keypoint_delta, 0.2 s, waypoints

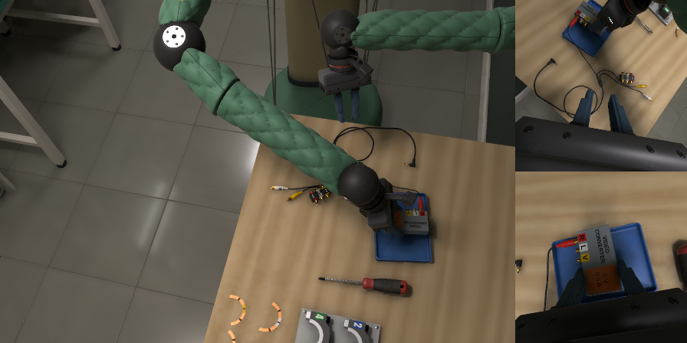R 220 1215 534, 50 87 -3, -6 0 -100, 52. L 116 1084 755, 9 87 -49, -96 -6 -28, 26. Camera 1264, -8 87 49, 100 9 0

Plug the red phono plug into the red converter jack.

R500503500499500489500500509 L500500500
